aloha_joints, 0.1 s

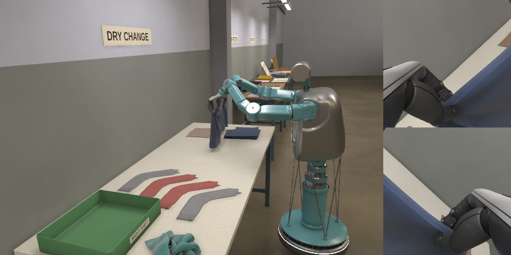R joints 102 13 -62 65 48 -86 44, 689 -92 1098, 9 0 -100, 100 0 9, 3, tips 14 32 125, 22 49 125, 1 50 126. L joints 95 8 -48 65 35 -92 37, 689 92 1096, 9 0 -100, -100 0 -9, 4, tips 14 -32 125, 21 -50 126, 3 -52 126. Torso joints 248. Base. Camera 91 2043 1539, 35 -90 -26, -93 -36 -5
[1.656, 0.142, -0.835, 1.132, 0.608, -1.606, 0.648, 0.04, 0.014, -0.032, 0.125, 0.021, -0.050, 0.126, 0.003, -0.052, 0.126, 1.775, 0.227, -1.091, 1.135, 0.839, -1.500, 0.761, 0.03, 0.014, 0.032, 0.125, 0.022, 0.049, 0.125, 0.001, 0.050, 0.126, 0.248, 0.000, 0.000, 0.000]

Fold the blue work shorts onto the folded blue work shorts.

[1.660, 0.134, -0.838, 1.127, 0.605, -1.608, 0.650, 0.00, 0.018, -0.066, 0.111, 0.019, -0.030, 0.116, 0.005, -0.042, 0.120, 1.773, 0.237, -1.087, 1.143, 0.841, -1.500, 0.760, 0.00, 0.018, 0.065, 0.111, 0.018, 0.028, 0.115, 0.005, 0.040, 0.120, 0.248, 0.000, -0.015, 0.000]
